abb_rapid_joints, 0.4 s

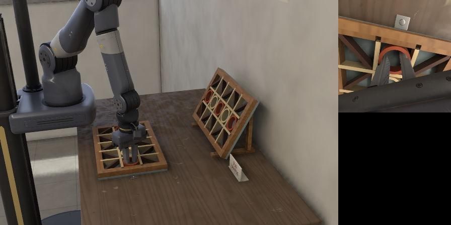R joints 54 54 108 0 18 8, 268 -284 28, 0 0 -100, -88 -48 0, 22. Torso joints 587. Base. Camera 133 -1520 755, 20 89 -41, 97 -23 -2
MoveAbsJ [53.8,54.0,108.1,0.2,17.9,7.5], vmax, fine, tool0;
g_MoveTo 22.1;
Set_torso [587.3];
Set_base [0.0,0.0,0.0];

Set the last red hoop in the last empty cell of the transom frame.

MoveAbsJ [53.7,54.9,108.0,0.1,17.0,45.6], vmax, fine, tool0;
g_MoveTo 26.0;
Set_base [0.1,-0.1,0.0];
